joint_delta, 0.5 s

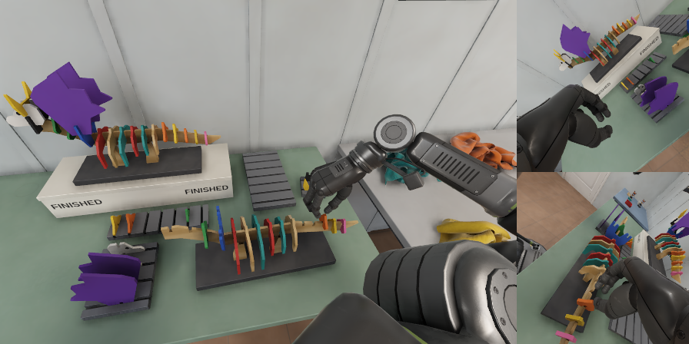R joints 120 120 -114 123 113 -76 -58, 233 -404 963, 3 5 -100, 48 88 6, 12, tips 14 33 124, 24 60 126, 6 60 126, -10 40 65, -22 40 57. L joints 69 55 -40 116 81 -84 13, 445 202 1103, 5 -3 -100, -76 64 -6, 12, tips 15 -33 124, 24 -60 126, 6 -60 125, -10 -40 66, -22 -39 59. Torso joints 310. Base. Head -40 41. Camera 68 -55 1407, 55 -48 -68, -65 -76 2

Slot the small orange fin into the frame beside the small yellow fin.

R492501471495489527480499t500500500m500500500r500500502l500500502 L500499500499500500500500t500500500i500500499m500500500r500500500l500500500 B500500500 E501500
